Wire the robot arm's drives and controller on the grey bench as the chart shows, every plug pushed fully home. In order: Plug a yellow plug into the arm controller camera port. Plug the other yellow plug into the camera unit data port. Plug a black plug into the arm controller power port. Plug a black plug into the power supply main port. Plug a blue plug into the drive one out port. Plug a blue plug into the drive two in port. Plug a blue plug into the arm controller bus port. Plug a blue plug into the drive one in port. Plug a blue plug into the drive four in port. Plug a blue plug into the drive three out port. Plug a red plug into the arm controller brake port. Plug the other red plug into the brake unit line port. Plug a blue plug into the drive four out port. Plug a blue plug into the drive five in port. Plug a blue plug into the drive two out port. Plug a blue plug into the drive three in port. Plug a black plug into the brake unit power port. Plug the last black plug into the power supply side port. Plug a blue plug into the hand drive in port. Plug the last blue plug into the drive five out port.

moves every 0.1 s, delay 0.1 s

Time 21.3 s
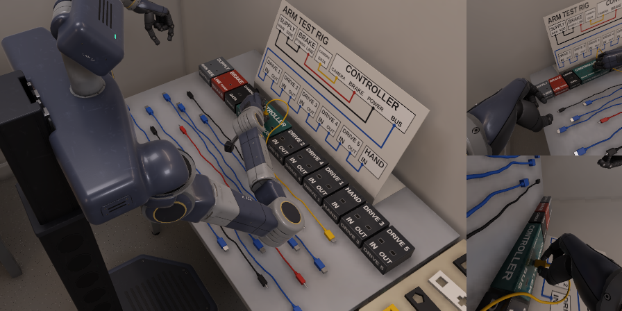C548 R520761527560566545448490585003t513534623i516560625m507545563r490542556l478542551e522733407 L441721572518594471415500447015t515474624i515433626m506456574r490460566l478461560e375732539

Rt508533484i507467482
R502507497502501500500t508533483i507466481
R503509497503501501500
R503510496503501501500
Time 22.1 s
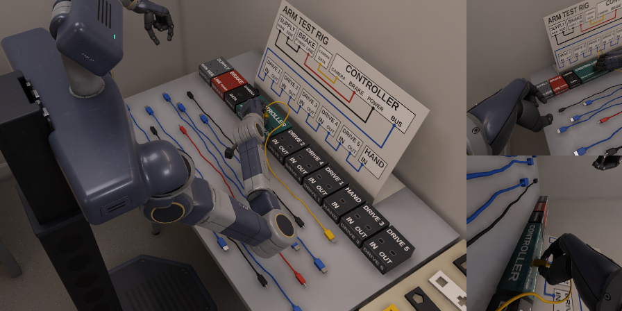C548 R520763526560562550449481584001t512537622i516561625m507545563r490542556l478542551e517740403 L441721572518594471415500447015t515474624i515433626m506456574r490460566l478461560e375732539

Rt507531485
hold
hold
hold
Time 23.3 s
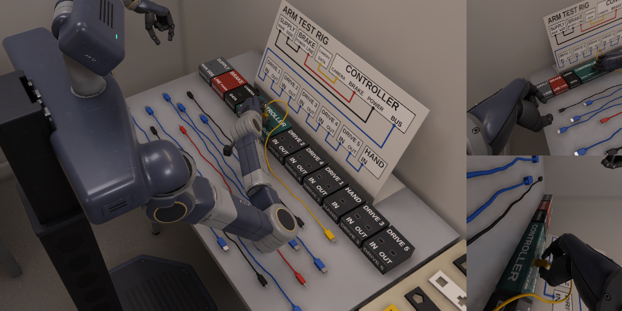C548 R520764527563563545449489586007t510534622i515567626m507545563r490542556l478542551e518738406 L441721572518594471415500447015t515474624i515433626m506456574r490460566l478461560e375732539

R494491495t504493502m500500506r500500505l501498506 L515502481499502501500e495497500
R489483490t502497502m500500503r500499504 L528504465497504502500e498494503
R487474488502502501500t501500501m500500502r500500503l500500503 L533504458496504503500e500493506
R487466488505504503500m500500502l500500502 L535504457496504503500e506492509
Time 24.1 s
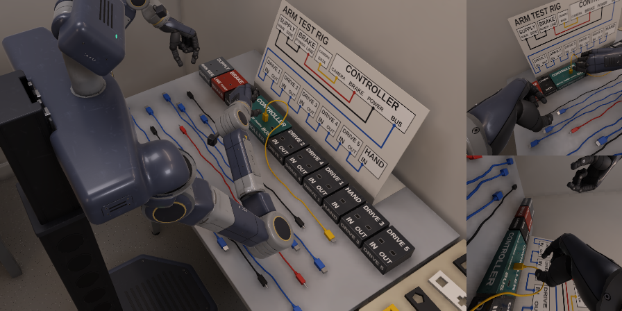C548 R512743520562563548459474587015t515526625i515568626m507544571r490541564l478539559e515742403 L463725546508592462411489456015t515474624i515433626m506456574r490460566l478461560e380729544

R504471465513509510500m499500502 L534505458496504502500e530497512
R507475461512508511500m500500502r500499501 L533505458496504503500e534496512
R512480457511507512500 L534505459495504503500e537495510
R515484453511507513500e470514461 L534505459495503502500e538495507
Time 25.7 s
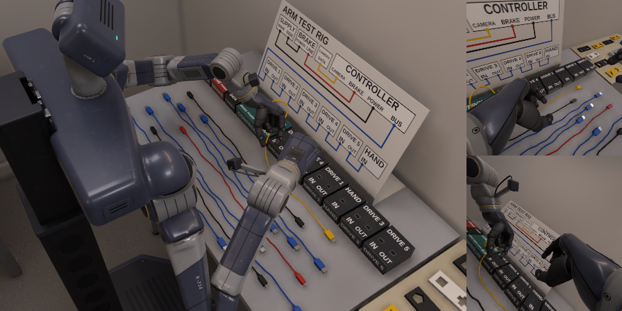C548 R535711439522581555546442567015t515526625i515568626m506544574r490540566l478539559e485739345 L523735472505579439408479466015t515474624i515433626m506456574r490460566l478461560e443728539

R518485452494507517500e510473484 L531510460500495494500e527499475
R517485452493507516500e511473487 L530511462500495494500e525499474
R516486455492507515500e509467484 L528513465500495494500e522501473
R515487459492508515500e512468487 L526516467500495494500e519503473
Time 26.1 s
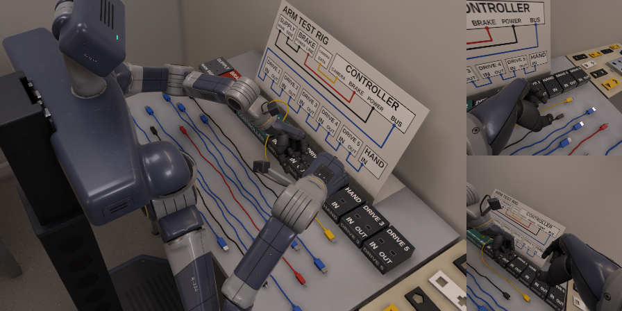C548 R543706417506588546565461565015t515526625i515568626m506544574r490540566l478539559e488727337 L537740453515578439410486460015t515474624i515433626m506456574r490460566l478461560e456728527

R512489467491509514500e516474494 L524519470500495494500e515505473
R509492476491509514500 L521524475500495494500e509508475
R505495488491509514500 L515531482500495494500e501513480
R501498498491508512500 L509538489500495494500e496517483
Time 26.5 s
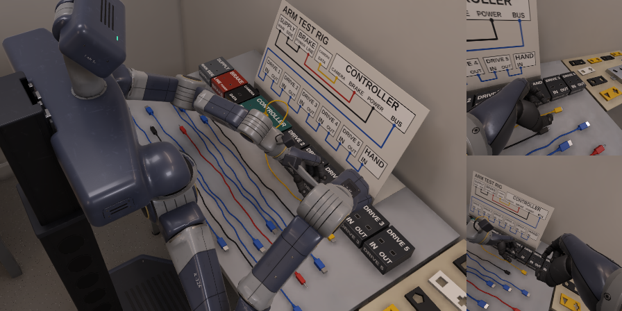C548 R548701401490593535579486559015t515526625i515568626m506544574r490540566l478539559e493714332 L549749439525576441412493454015t515474624i515433626m506456574r490460566l478461560e463729515

R500499502494505507500 L507541492500496495500e494517485
L506539494500497497500
L504523497
L501507500
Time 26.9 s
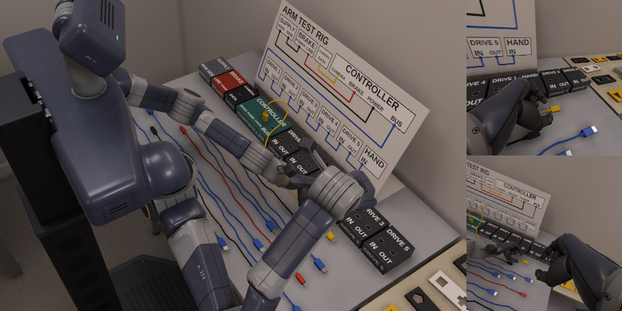C548 R549701401481594529585501553015t515526625i515568626m506544574r490540566l478539559e497706332 L553767434533575442414498449015t515474624i515433626m506456574r490460566l478461560e461736509

L499500501
hold
hold
hold
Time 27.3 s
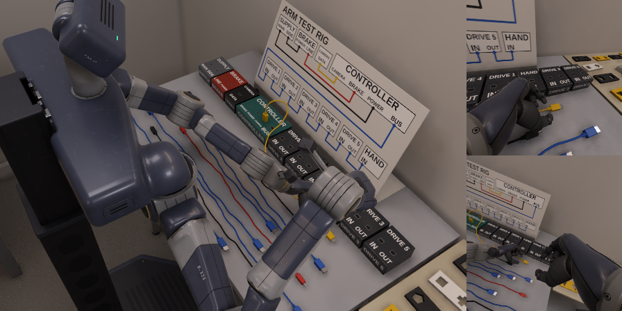C548 R549701401482594529585500553015t515526625i515568626m506544574r490540566l478539559e497706332 L554768434534575442414499449015t515474624i515433626m506456574r490460566l478461560e460737508

R497500501 L498499501
L498499502
R497499501
R498499501
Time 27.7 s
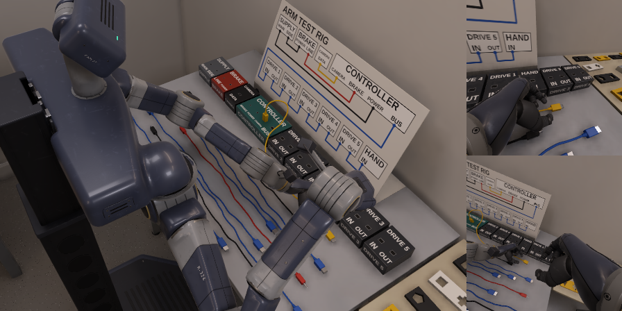C548 R548701401482594529585500553015t515526625i515568626m506544574r490540566l478539559e496707332 L554768434534575442414499449015t515474624i515433626m506456574r490460566l478461560e460737508

hold
hold
L506502492500502500500
L513506485500503500500
L512509486500502499500
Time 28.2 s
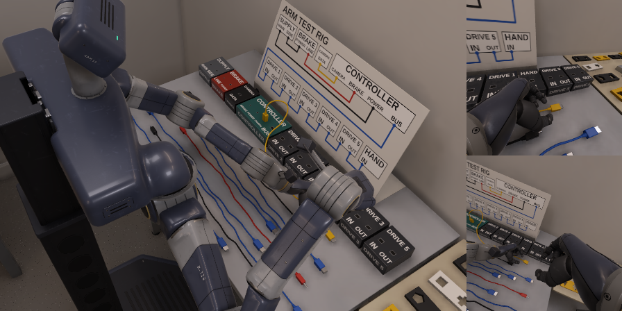C548 R548701401482594529585500553015t515526625i515568626m506544574r490540566l478539559e497707332 L555769433533575442414499450015t515474624i515433626m506456574r490460566l478461560e461737507

L508509490500502499500t500495500i500505500
L503510495i500506500
L499509499t500495500i500506500
L498505501t500496500i500504500
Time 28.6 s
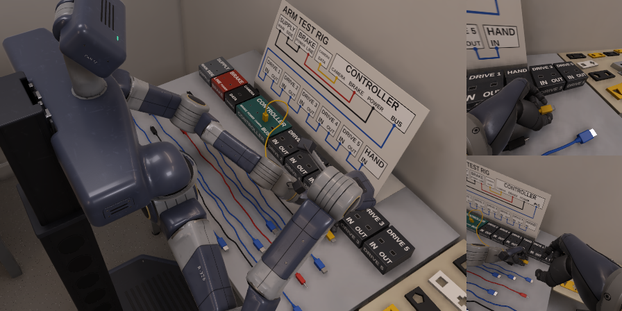C548 R548701401482594529585500553015t515526625i515568626m506544574r490540566l478539559e497707332 L559774428531575441412499452009t515471624i515437626m506456574r490460566l478461560e464736502

L499501501t500496500i500500499
Lt500496499i501507498
Lt501484495i503518494m500500498r500500497l501500498
Lt503474489i505528488m500500497
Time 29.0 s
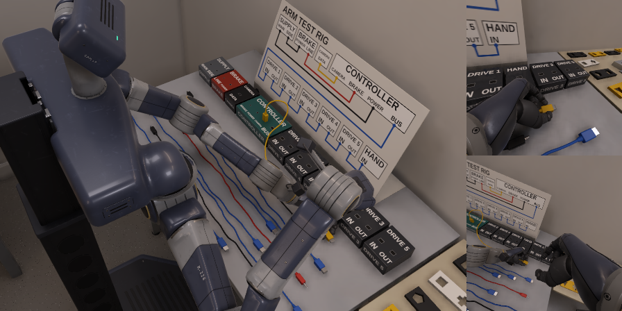C548 R548701401482594529585500553015t515526625i515568626m506544574r490540566l478539559e497707332 L559775428531574441412499452005t515468625i515439625m506456574r490460566l478461560e463736501

Lt504471487i506530486m500500497r500500497l501500497
Lt504470487i506530485m500500497r500500497
Lm500500497r500500497l501500497
Lm500500497r500500497
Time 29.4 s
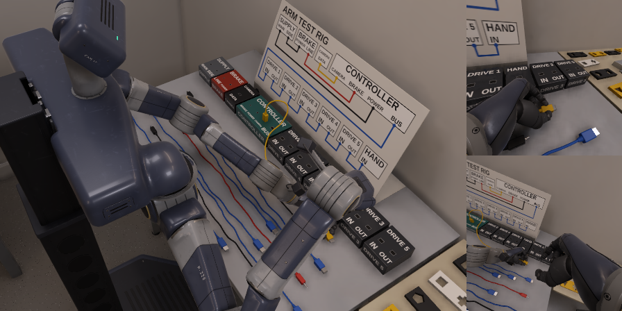C548 R548701401482594529585500553015t515526625i515568626m506544574r490540566l478539559e497707332 L559775428531574441412499452003t515467624i516441625m506456570r490460563l479461557e463736501

Lm500500497r500500497l500500498
L499497500m500500497l500500498
L498487501m500500497r500499497l500500498e504493504
L497474503500501500500e506489509
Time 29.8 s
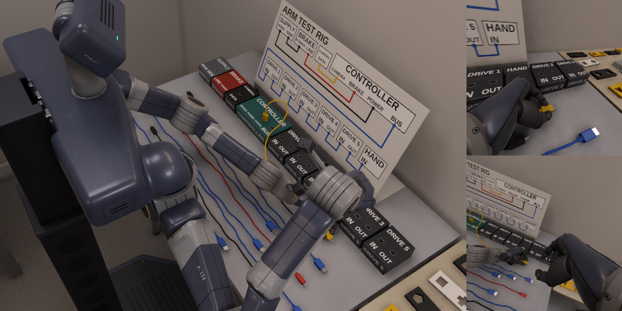C548 R548701401482594529585500553015t515526625i515568626m506544574r490540566l478539559e497707332 L559775428531574441412499452003t515467624i516441625m506456567r490460559l479461554e464736501

L495463507502504499500m500500497l500499499e505487515
L492457511504508498500e505484520
L491453514506511497500m500499498r499499499l500499499e505479524
L490452515508513497500
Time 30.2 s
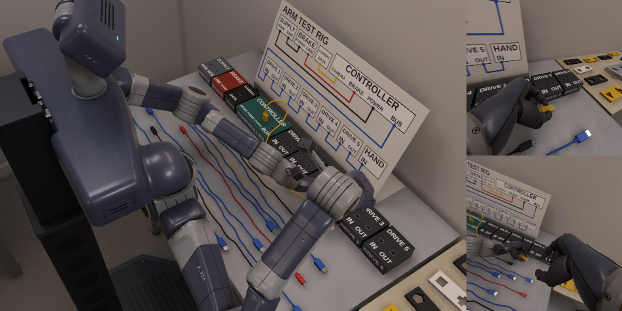C548 R548701401482594529585500553015t515526625i515568626m506544574r490540566l478539559e497707332 L557760431529576441409502458003t515467624i516441625m507456563r490459557l479460552e465731508

L488457519508514496500
L487463523508515496500r500498499l500499499
L485469527508514495500e492479531
L483473530508514495500
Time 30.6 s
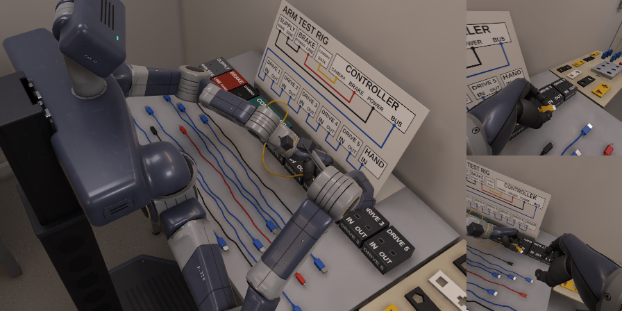C548 R548701401482594529585500553015t515526625i515568626m506544574r490540566l478539559e496707332 L553742440522581446403511478004t515467624i516441625m507455562r490458556l478459551e465721520

L482480534508513494500
L480486537508513494500
L478492541509513494500e471493532
L477496544509512493500e466494532
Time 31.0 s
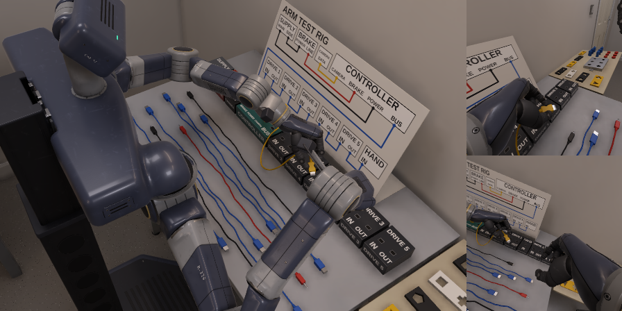C548 R548701401482594529585500553015t515526625i515568626m506544574r490540566l478539559e496707332 L545733455519586453402522500004t515467624i516441625m507455562r490457556l478458551e457716535

L477498546509512493500
L477499546510512493500
L477499545510511492500
L476499545510510492500e460502517
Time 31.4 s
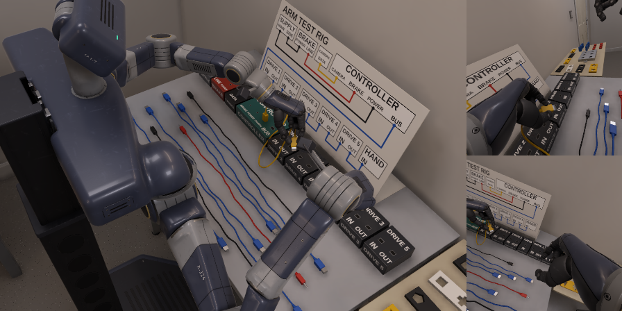C548 R548701401482594529585500553015t515526625i515568626m506544574r490540566l478539559e496707332 L535732475521590462407531521004t515467624i516441625m507455562r490457556l478458551e440714548

L476498545511509492500e461501514
L476499545512509492500e462504510
L476500545512509492500e463506506
L476499546512508491500e464507503
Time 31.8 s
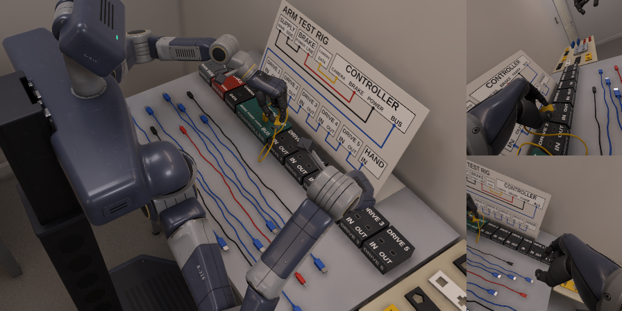C548 R548701401482594529585500553015t515526625i515568626m506544574r490540566l478539559e496707332 L525732496529592474416537540004t515467624i516441625m507455562r490457556l478458551e422716554

L476499545513507491500e465508500
L476500544514506492500e468508498
L476500544514506492500e470507497
L476499545514506492500e472507495
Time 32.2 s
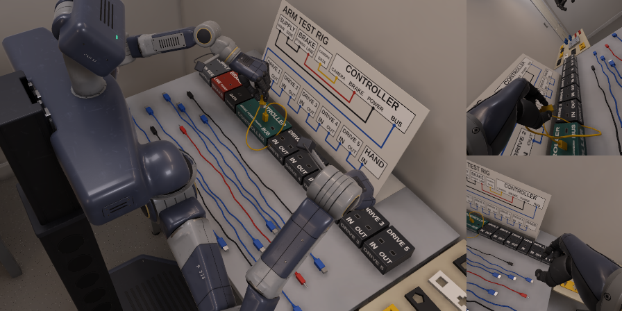C548 R548701401482594529585500553015t515526625i515568626m506544574r490540566l478539559e496707332 L515731517539591488426539555004t515467624i516441625m507455562r490457556l478458551e406720554

L476499545514505493500e474507494
L476501544514504493500e477507493
L479504541515504493500e479507493
L481508537515503493500e482507492
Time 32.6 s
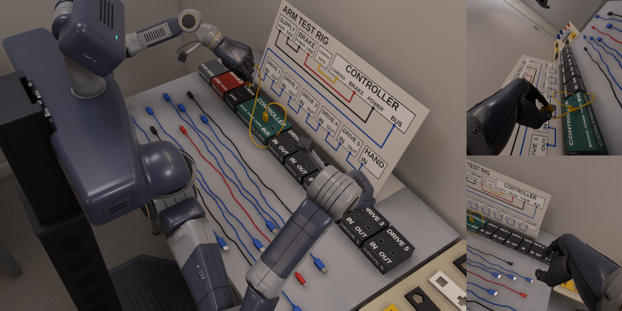C548 R548701401482594529585500553015t515526625i515568626m506544574r490540566l478539559e496707332 L505731537550587504436534568004t515467624i516441625m507455562r490457556l478458551e394723551

L483513533515503494500
L485517528516503494500
L490524521516503494500
L495533514515502495500
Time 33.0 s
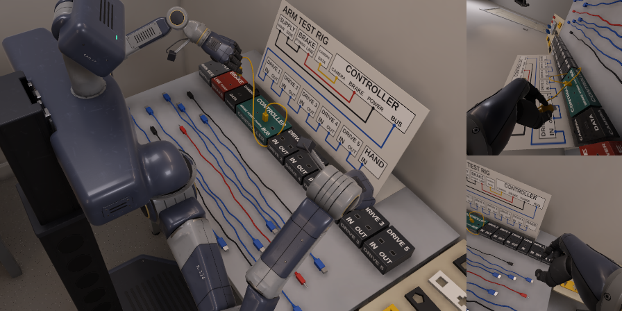C548 R548701401482594529585500553015t515526625i515568626m506544574r490540566l478539559e497707332 L498737553559578521442523578004t515467624i516441625m507455562r490457556l478458551e386729547

L499540507514502496500e494521481
L502542503513502496500e496520481
L504535503508501498500
L506524503
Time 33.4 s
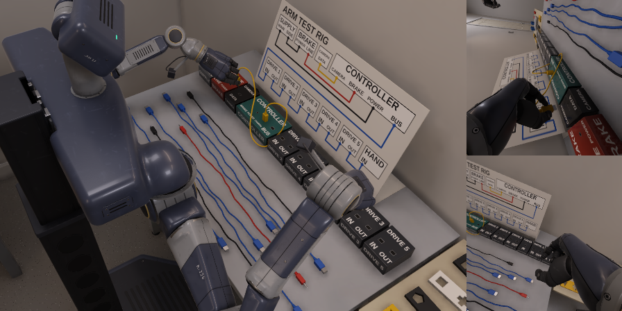C548 R548701401482594529585500553015t515526625i515568626m506544574r490540566l478539559e496707332 L498753558565568534446510584004t515467624i516441625m507455562r490457556l478458551e384738538

L504512502
hold
hold
hold
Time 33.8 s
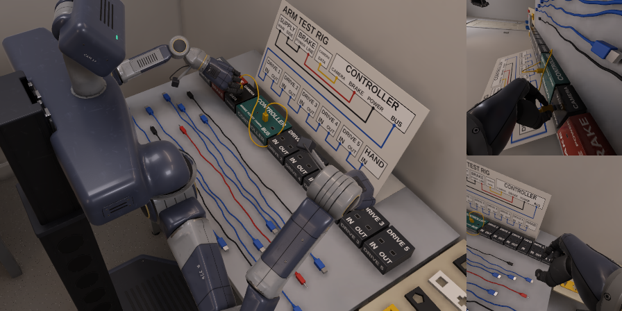C548 R548701401482594529585500553015t515526625i515568626m506544574r490540566l478539559e497707332 L500760559565567536446508584004t515467624i516441625m507455562r490457556l478458551e385741536

hold
L499500500
L500501499
L500502499
L499503500
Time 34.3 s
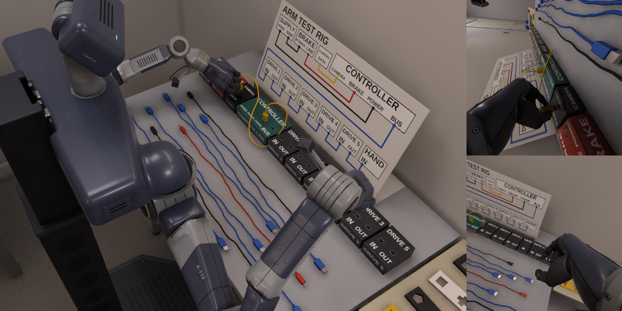C548 R548701401482594529585500553015t515526625i515568626m506544574r490540566l478539559e496707332 L500760558565567536446508584004t515467624i516441625m507455562r490457556l478458551e385741536

L499504500
L499505501
L499505501
L499504501500500500500
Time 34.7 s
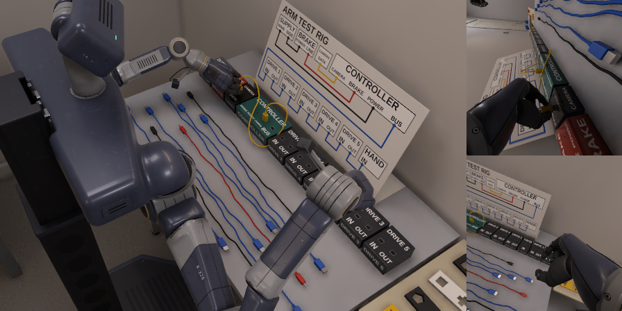C548 R548701401482594529585500553015t515526625i515568626m506544574r490540566l478539559e496707332 L500761558566566536446508584004t514466624i516441625m507455562r490457556l478458551e385742535

hold
hold
L500505502
L499506502
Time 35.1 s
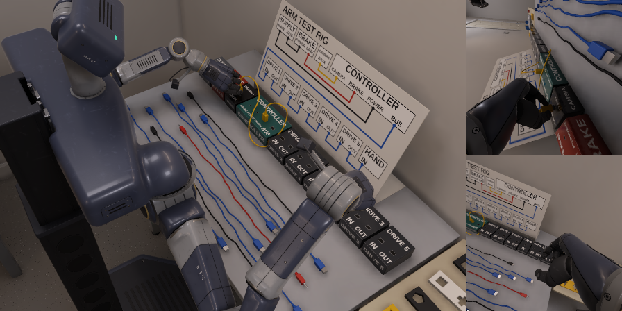C548 R548701401482594529585500553015t515526625i515568626m506544574r490540566l478539559e497707332 L500762558566566536447508584004t514466624i516441625m507455562r490457556l478458551e385742535

L499506502
hold
hold
Lt507467484i507533483
L500506502499500500500t507465482i507535481
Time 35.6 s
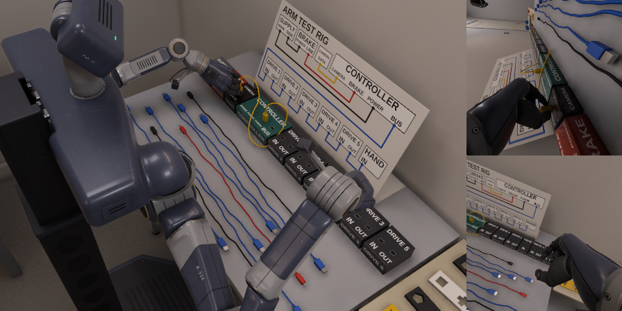C548 R548701401482594529585500553015t515526625i515568626m506544574r490540566l478539559e497707332 L500762558566566536447508584003t514466624i516441625m507455562r490457556l478458551e385742535

L499507503498500498500i508536480
L499509503497500497500
L499511504496500497500t508465482
L499512505496500498500
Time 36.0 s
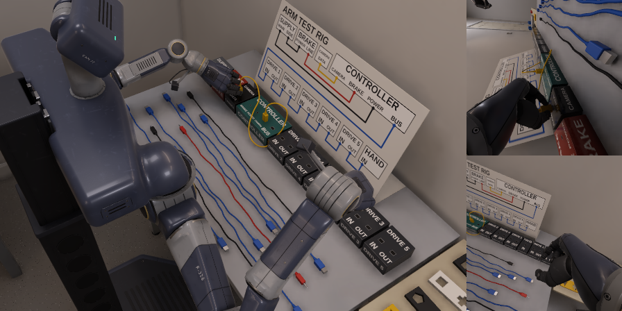C548 R548701401482594529585500553015t515526625i515568626m506544574r490540566l478539559e497707332 L500762559569565534447512584003t513465623i516440626m507455562r490457556l478458551e385744533

L500513505496500498500
L499512506497500498500
L500512506498500499500t507467483i508539478
hold
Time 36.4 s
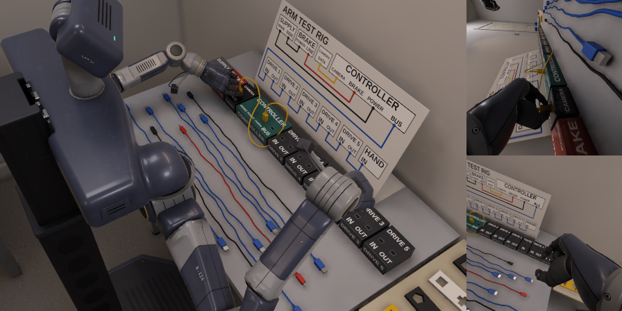C548 R548701400482594529585500553015t515526625i515568626m506544574r490540566l478539559e497707332 L499764559572563530449520584001t511463622i515438626m507455562r490457556l478458551e386746530

L501509504
hold
L502508503501499502500t508477490i506532485
L502503500507499506500t503492498i502512497e497492509
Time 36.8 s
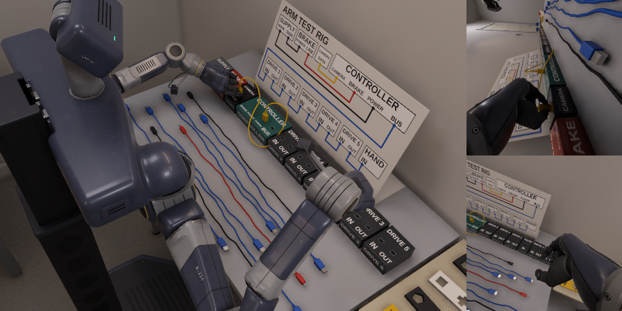C548 R548701400482594529585500553015t515526625i515568626m506544574r490540566l478539559e497707332 L499765559572562529449521583000t509461621i515437626m507455562r490457556l478458551e386747530

L503499497512500509500t500501500i500499500
L503499497508500506500t500501500i500498500
Lt499501499i499496500
Lt499502499i499495500
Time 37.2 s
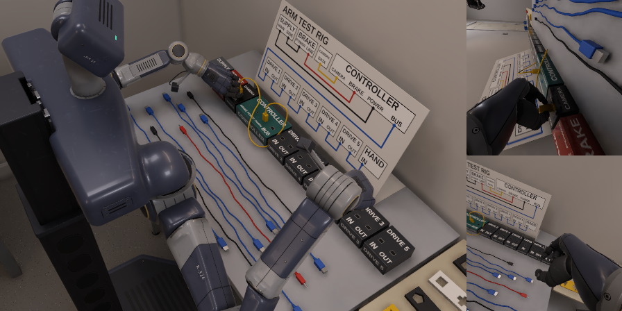C548 R548701401482594529585500553015t515526625i515568626m506544574r490540566l478539559e497707332 L500764559567565537447507584005t510466622i515436626m507455562r490457556l478458551e385743534

Lt503506501m500501505r500502504l500501504
Lt505508502i500498499m500501504l500501503
R497500503 L498498499t505507502m500501507r500502506l501502505
R489504519503499501500 L493492497t503503501l500500503
